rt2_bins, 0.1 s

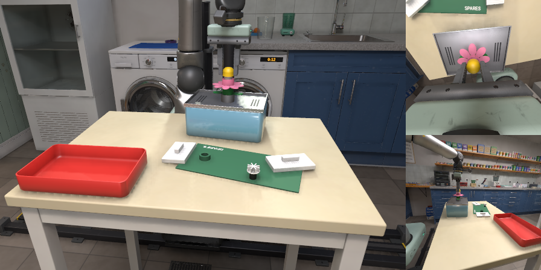R 400 176 182, 0 0 -100, -13 -99 0, 31. Camera 1230 224 360, -90 -13 -41, -14 99 -1

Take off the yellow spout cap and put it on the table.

0 128 128 128 128 128 128 207
